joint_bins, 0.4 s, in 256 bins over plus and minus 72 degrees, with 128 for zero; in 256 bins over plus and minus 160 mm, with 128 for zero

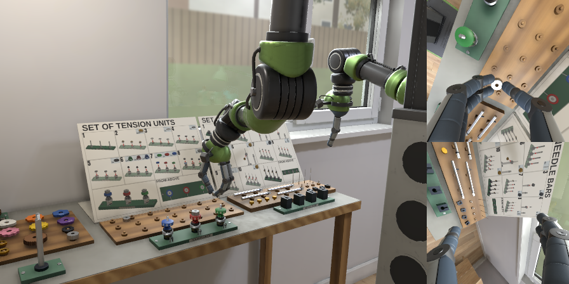R joints 5 -16 124 -5 -104 -5, 457 -267 256, 69 -8 -72, 72 4 69, 126, tips 0 -75 146, 12 74 147, -12 74 147. L joints -21 -3 85 -35 -59 -118, 476 125 82, 0 0 -100, 88 47 0, 12, tips 0 15 145, 12 -14 147, -12 -14 147. Torso joints 814. Base. Camera -420 669 423, 84 -50 -19, -51 -86 2

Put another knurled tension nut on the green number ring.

128 128 128 128 128 128 255 128 128 128 128 128 128 128 128 128 126 115 141 123 112 150 0 128 128 128 128 128 128 128 128 128 128 128 128 128
